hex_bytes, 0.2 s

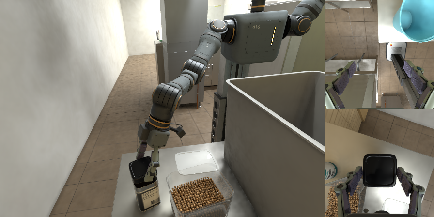R -86 388 369, -37 92 -15, -39 0 92, 81. L 850 95 655, 0 100 0, -100 0 -10, 106. Camera 540, -3 46 89, 100 7 0

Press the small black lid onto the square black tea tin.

7FB8058108008008015BF7FA8017FE800800801000
